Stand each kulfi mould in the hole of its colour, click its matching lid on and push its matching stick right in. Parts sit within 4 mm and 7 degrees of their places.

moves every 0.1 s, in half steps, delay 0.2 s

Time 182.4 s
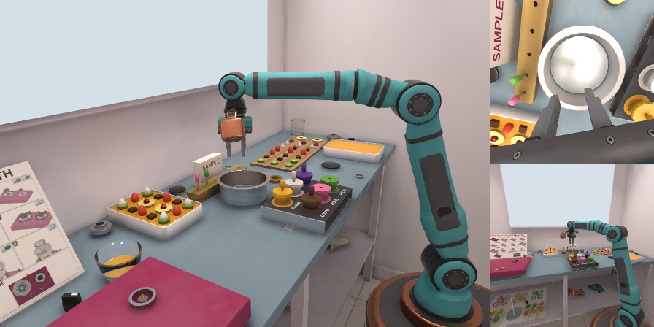C520 R481592532500600500599500485037

R387516536500536500500
R420524527501528502500
R453526517501520502500
R480518507501512502500
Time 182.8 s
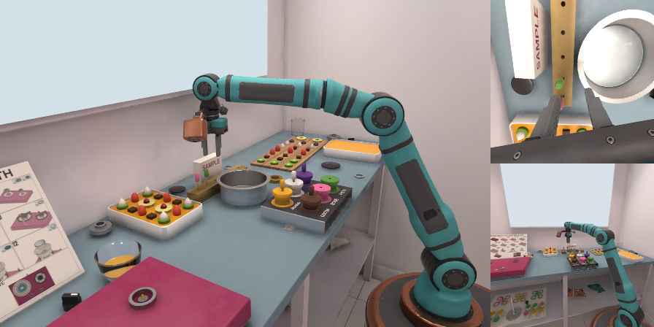C520 R465594537501600500594499467037

hold
hold
hold
hold
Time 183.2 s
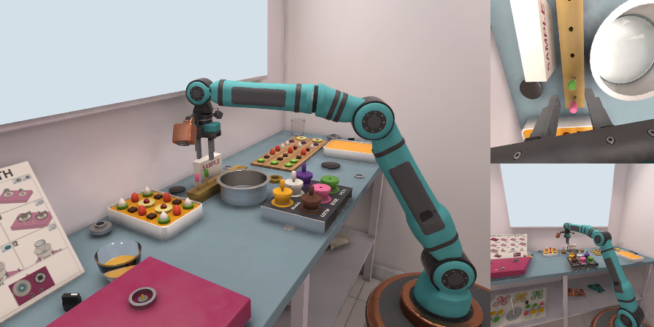C520 R462597538500600500593500462037

R502504499
R502512499
R502524499
R502534499
R502542499
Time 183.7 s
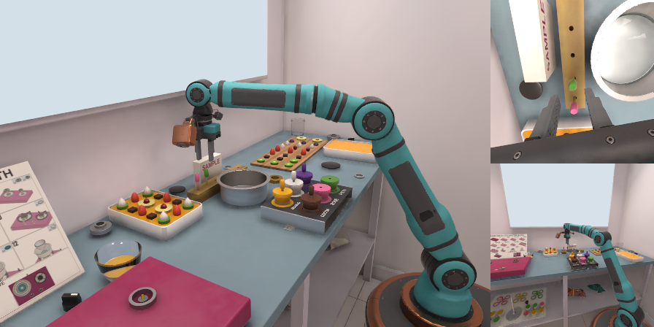C520 R462599538500600500593500462037

R504544499
R504546499
R504544499
R503538500
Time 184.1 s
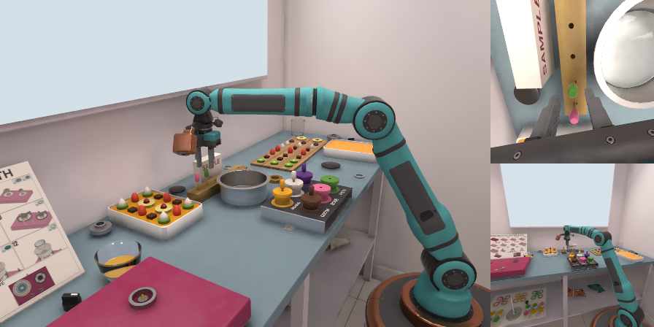C520 R462607538500600500593500462037

R503528500
R503516500
hold
hold
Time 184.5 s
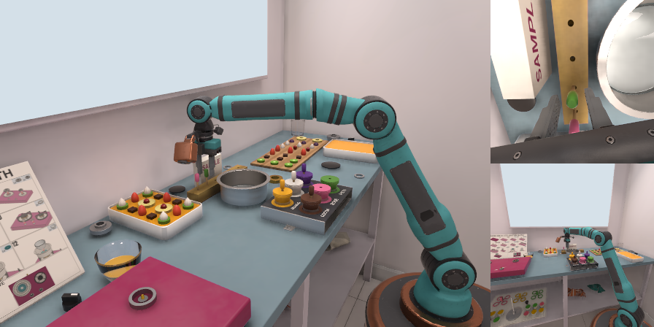C520 R462613538500600500593500462037

R503496500500500500463
hold
hold
hold
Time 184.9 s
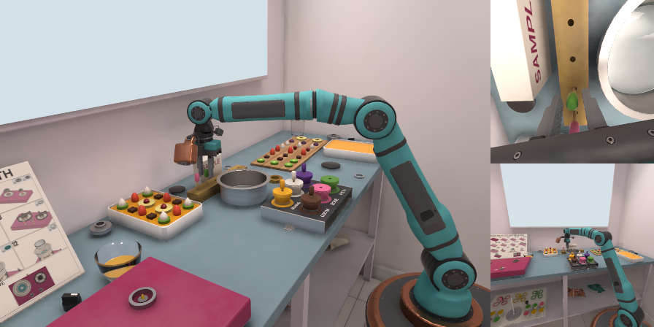C520 R462613538500600500593500462016

R500498500
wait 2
R500484500
R501468502
R503436500
